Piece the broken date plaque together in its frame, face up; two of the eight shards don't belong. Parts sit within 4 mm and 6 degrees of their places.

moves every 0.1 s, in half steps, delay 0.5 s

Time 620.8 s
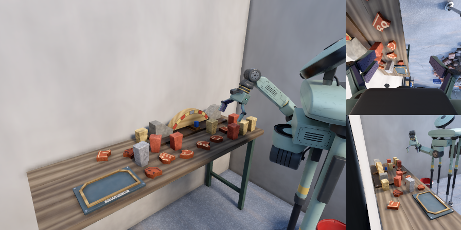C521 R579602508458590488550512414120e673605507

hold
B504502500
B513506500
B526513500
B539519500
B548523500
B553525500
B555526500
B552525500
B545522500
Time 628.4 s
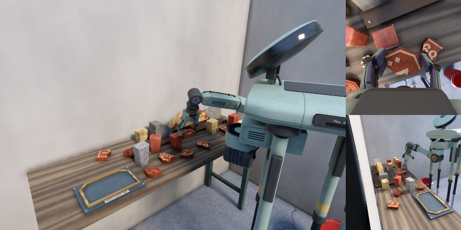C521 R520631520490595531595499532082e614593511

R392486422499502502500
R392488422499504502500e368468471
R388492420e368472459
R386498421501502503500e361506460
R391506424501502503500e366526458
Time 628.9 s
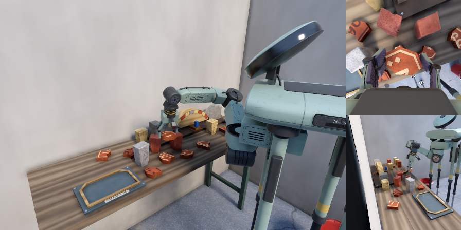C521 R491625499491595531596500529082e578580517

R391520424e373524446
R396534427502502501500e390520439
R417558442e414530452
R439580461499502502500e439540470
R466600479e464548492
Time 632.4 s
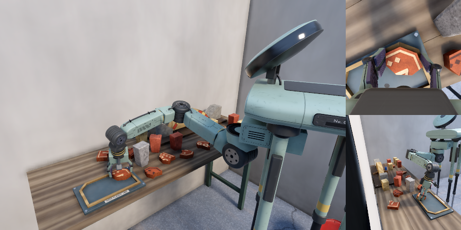C521 R438657459492595532597500523086e511593498

R523454492500498500500e515468501
R550454486500494500495
R584464483500492500500
R610476489500490500500
R624486496501486498500e578480546
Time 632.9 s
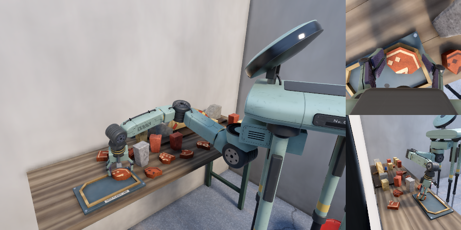C521 R438654459492595532597500523091e511592498

R624494514501484498500e592484549
R621500537501484498500e610498554
R608506565499484497500e628514557
R592508587499484497500e644528554
R569512605501484498500e647536542
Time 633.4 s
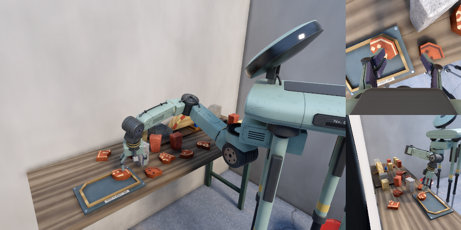C521 R458645456489594531595501530086e522585504

R549514617501486498500e641546530
R531518616501488498500e619544516
R518520607501490498500e592538506
R508522579501492498500e560530502
R502524547e530524503
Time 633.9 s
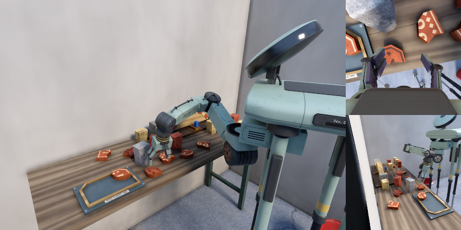C521 R486645471484594530589501545086e553586518

R499520522e511512501
R499510506502500501500
hold
hold
hold
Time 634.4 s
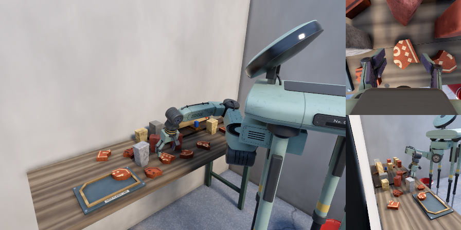C521 R492651498482594528584500554086e582597522

R500510500
R501520498
R501530498500502500500
R500532500500502500493
R500524500
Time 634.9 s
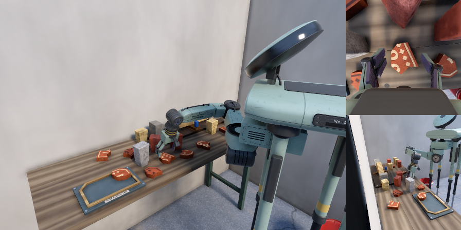C521 R492653499482594529584500554086e584599523

R500512500
hold
R500502500
R500500500500500500481
hold
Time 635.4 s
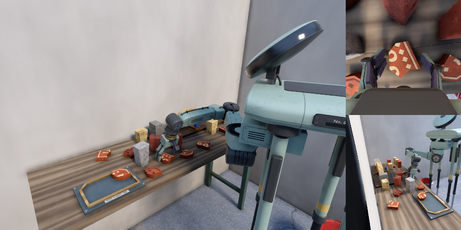C521 R492659499482594529585500553085e583602523

hold
hold
hold
hold
hold
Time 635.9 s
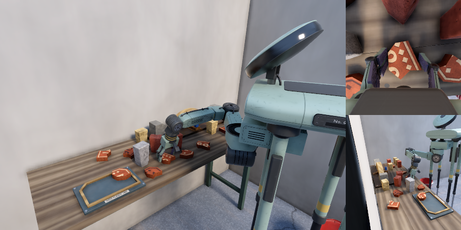C521 R492660499482594529585500553073e583603523

hold
R498488490500496500500
R496476478500492500500e488484498
R488466446500484500500e473472499
R480460414500474500500
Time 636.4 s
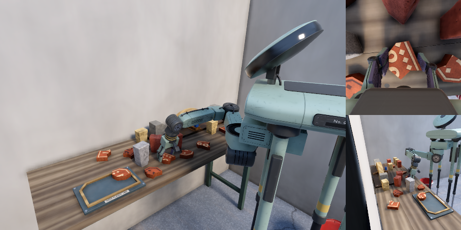C521 R492660499482594529585500553070e583603523

R468462390500464500500
R456468379500456500500e403478496
R441474378500452500500e386480489
R427478386498450499500e382484480
R410482397498446499500e381494473
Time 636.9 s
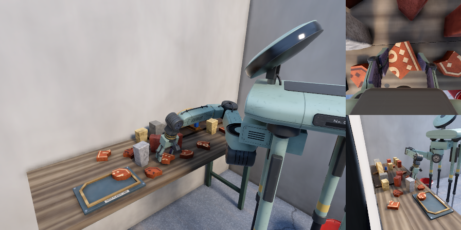C521 R490655491480594527580500560070e581600523

R393486411499444502500e389506470
R381490430499444502500e400514467
R371492449499444502500e410520465
R367496470499448502500e420524464
R363500486499452502500e425528462
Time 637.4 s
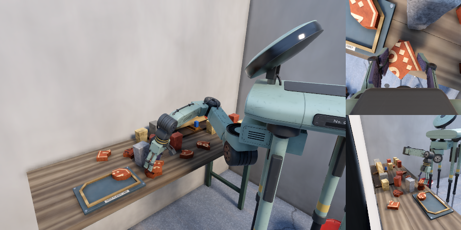C521 R476647460471594516548499588070e554594520

R374506499498458504500e437526464
R394510507500466504500
R424514511501478503500
R454516510501488503500
R479510509
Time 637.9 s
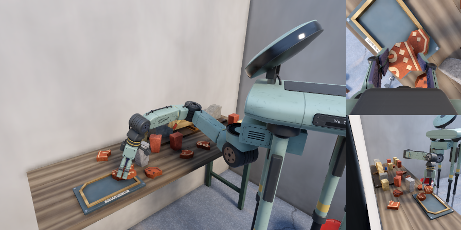C521 R443645445467595500500500600070e527597511

hold
R500498504500500500500
hold
hold
R501506498
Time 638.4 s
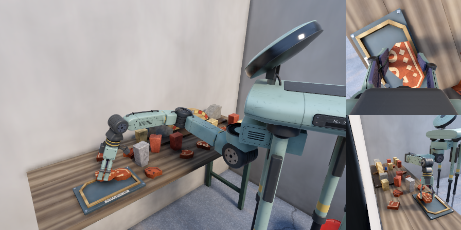C521 R422649445467594492477500597070e514603503

R501512498
R501516498
R502518501
R502520501
R504520502
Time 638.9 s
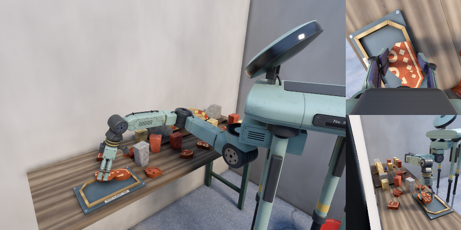C521 R421649446467594492477500597070e514604503

R504516502
R502512501e500498500
R500508500
R497504501
hold
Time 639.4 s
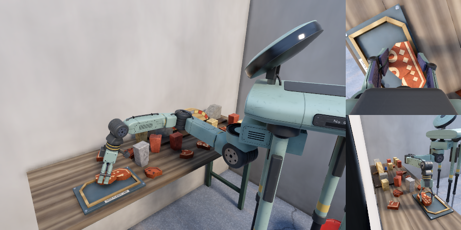C521 R422654446467594492477500597070e514606503

hold
hold
R500500500500500500510
R500500500500500500509
hold
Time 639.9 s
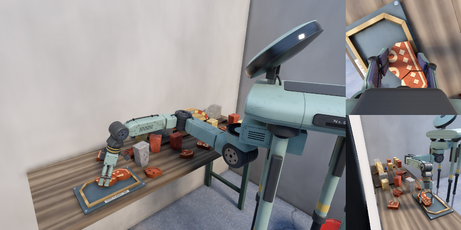C521 R422657446467594492477500597070e515607504

hold
R502492501
R502478501
R508452506
R520424513500498500500
R540408526500498500503e535456519
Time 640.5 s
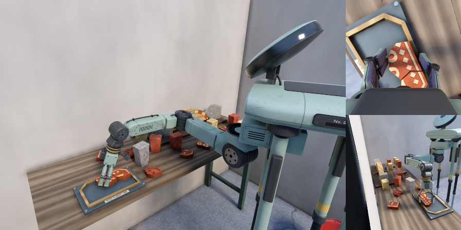C521 R422657446467594492477500597079e515607504

R564410541501496498500e556452530
R585422552499494497500e578470544
R600440563498494499500e594486550
R607460568501494498500e605496549
R610476570501492498500e608510544
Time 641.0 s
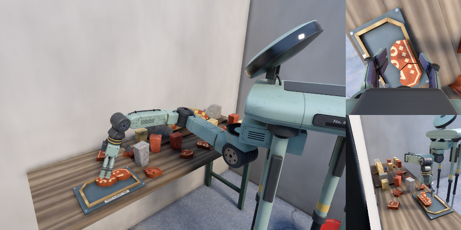C521 R425644448467594492476500597079e516603505

R615486570499492497500e619518541
R613498569499494497500
R615506570499494497500
R615512573500492496500e623544516
R612518571500492496500e624544505
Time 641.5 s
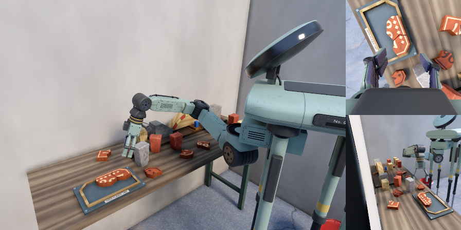C521 R449628463467594491471499596082e538596516

R613524569501492498500e625552494
R613532569501492498500e621558485
R613536569499494497500e616562473
R607542566499494497500e617554463
R604552564499494497500e617534451
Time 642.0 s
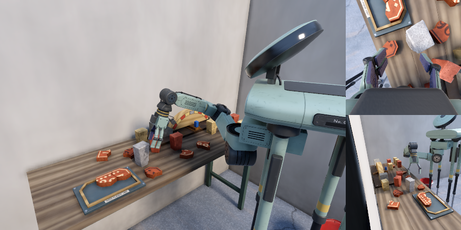C521 R479628482469594488465500594082e570605524

R597560561501494498500e606538445
R584566551501494498500e580548447
R556562535
R531548519
R511530508
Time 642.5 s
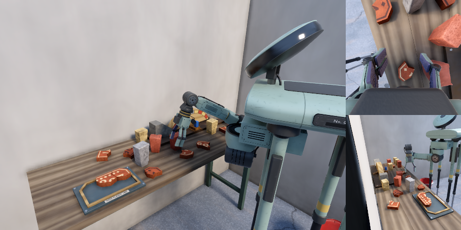C521 R508637500470594486459500591082e603620519

R504514502
hold
R500500500
hold
R500504500
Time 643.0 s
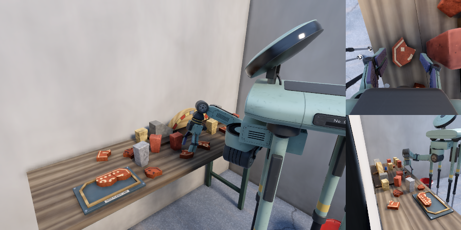C521 R524652510470594486456500590082e623632507

R500512500
R500522500
R500526500
R500524500500500500493
R500516500
R500508500
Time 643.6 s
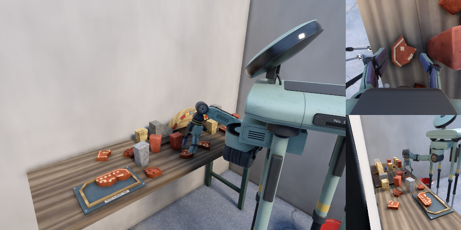C521 R524653511471595486456500590082e623633507

hold
hold
R500500500500500500481
hold
hold
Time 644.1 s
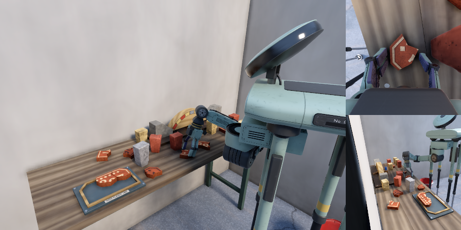C521 R524659511471595486456500590075e623637505

hold
hold
hold
hold
hold
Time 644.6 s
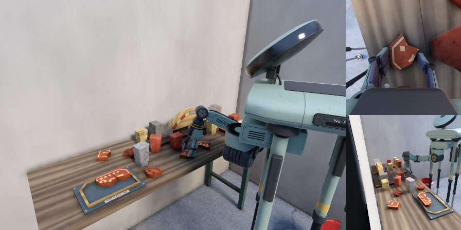C521 R524659511471595486456500590066e624637505

R500484500
R498466499e496472512
R491436495500504500500e489450521
R482412488500510500500e478436529
R461402475500520500500e465422536
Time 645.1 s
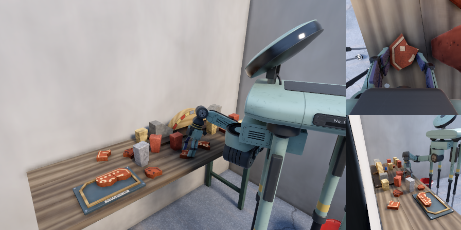C521 R524659511471595486456500590065e624637505

R440402459500532500500e452408540
R422418447500542500500e434402539
R408434439499548502500e420398535
R401448434499552502500e406394527
R398460432499552502500e396392517
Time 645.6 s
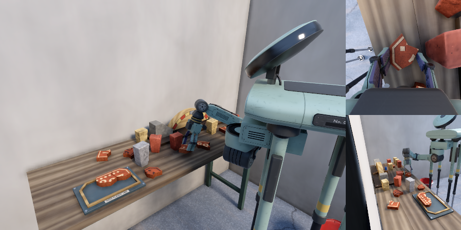C521 R522646510471595487459500591065e621628509

R394470427499556502500e382390505
R393478429501558503500e370400494
R393486429501556503500e346446495
R389492427499558502500e325474488
R391500428499558502500e324490474
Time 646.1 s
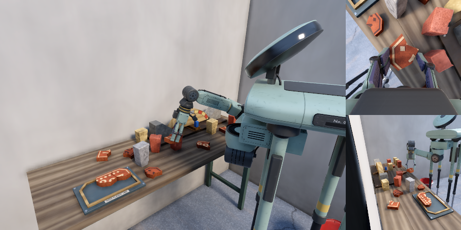C521 R501626495469595499497500600065e602600519

R391504428501558503500e332484454
R393510429501558503500e349478435
R393514429501558503500e352498425
R393522429501558503500e356516417
R396528431500556500500e371516406
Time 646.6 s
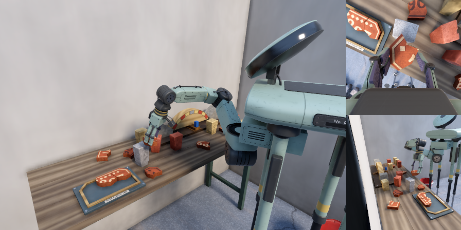C521 R473621476473595515547500588065e563580517

R398534432500554500500e385516396
R398540432501552503500e395526390
R401552434501552503500e406530382
R406562439502550501500e418538377
R425568453502540501500e437548396
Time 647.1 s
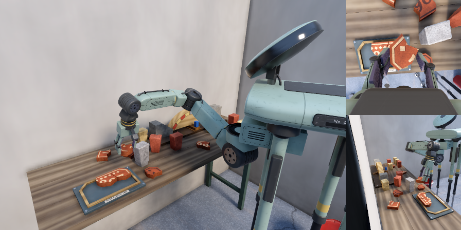C521 R444623456484595527586500551065e521578499

R444572465501530503500e454552421
R468562483501518503500e473538456
R487546495
R496524503
hold
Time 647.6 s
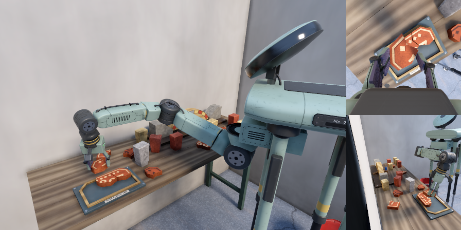C521 R418634437499595532600499505065e493584467

R499502502
hold
hold
R500506500500502500500
R500512500
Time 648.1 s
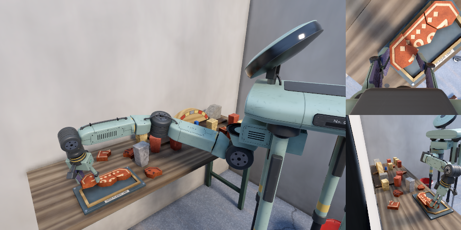C521 R410648431503595532599500490065e487593456

R500518500
R502522501
R504522502
R503518504
R501514503
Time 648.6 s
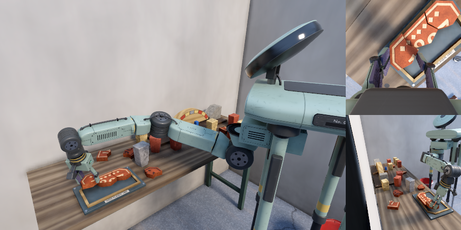C521 R410648431503595532599500489065e487593456

R500512500
R498510499
hold
hold
R499500502
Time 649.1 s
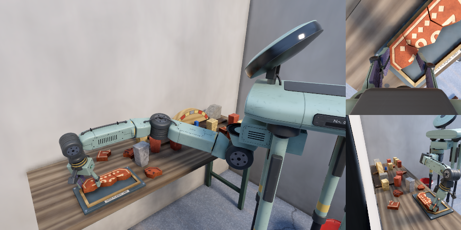C521 R410654432503595532599500489065e486596457

hold
hold
R500500500500500500510
R500500500500500500509
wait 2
R500498500
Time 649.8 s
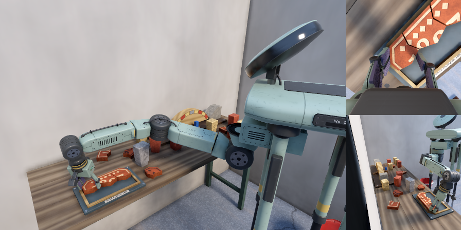C521 R410656432503595532599500489065e486597457

R500486500
R502470501
R513450509
R528438524500498500512e521456534
R552438546498496499500
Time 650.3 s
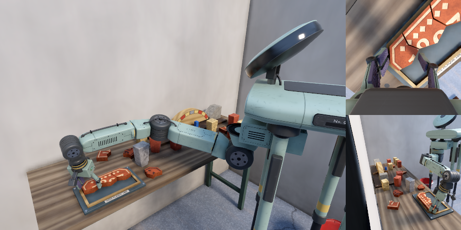C521 R410656432503595532599500489074e486597457

R576446565495494497500
R590456577495492497500e571460613
R597462581496490495500e581462607
R600468580496492495500e590470600
R601472583494492494500e595478594
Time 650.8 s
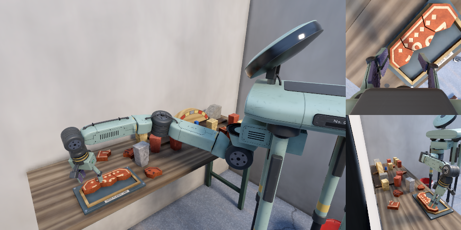C521 R412646434503595532599500490075e489592461

R598474584494492494500e600484585
R600474585494492494500e608486578
R600476585495492497500e612494571
R602478586495490497500e616500564
R602480586496490495500e618504554
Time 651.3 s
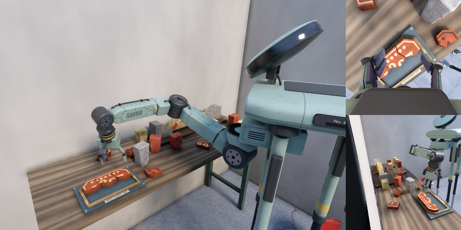C521 R436635454502596528600499497086e508581489

R603482584494490494500e621508544
R601482583493492496500e623514536
R600482585495492497500
R600484585496492495500
R602484586495490497500e630500499
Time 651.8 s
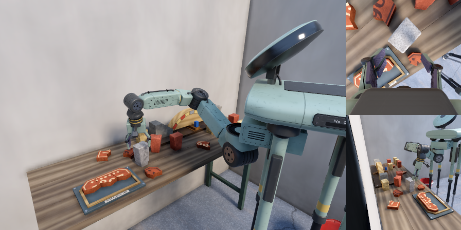C521 R462628476501597524600497506086e537578510

R600486585495490497500e626494488
R601484583495492497500e618504483
R601488583495492497500e612500473
R600488585496490498500e603502469
R598488584496490498500e590506467
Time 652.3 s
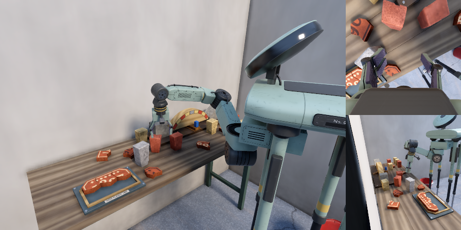C521 R489623499501598519599496515086e570583519

R598490584495492497500e582498462
R600490585495492497500e572504463
R602490586496490498500e563510468
R599494582496490498500e551494464
R599494582496490498500e542494468
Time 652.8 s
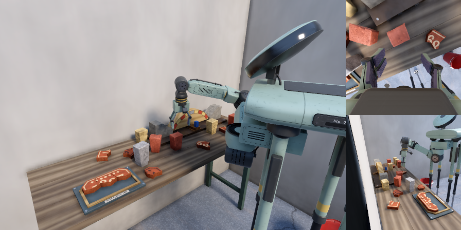C521 R515619522501599515597496524086e602583514

R600494585496490498500e531508480
R600498585496490500500e520516492
R598502584496492500500e514496487
R600504585496492498500e506486489
R598504584498490499500e497498501
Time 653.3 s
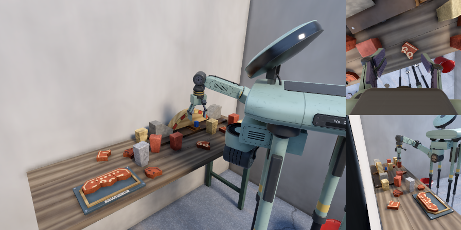C521 R542617544501600510594496533086e620584504

R598510584498490499500e491512513
R600518585496490498500e482518522
R593526581496490498500e472516528
R586544577496492498500e466518530
R573562566498492499500
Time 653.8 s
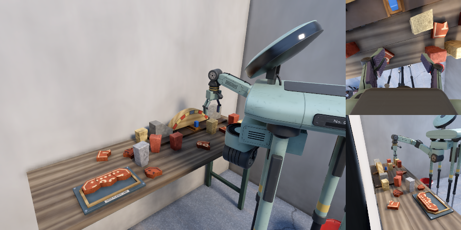C521 R569616567500600505591498541086e626584500

R549584544
R524604524501498498500
R505610512
R500604504e522550496
R497574501e517532493
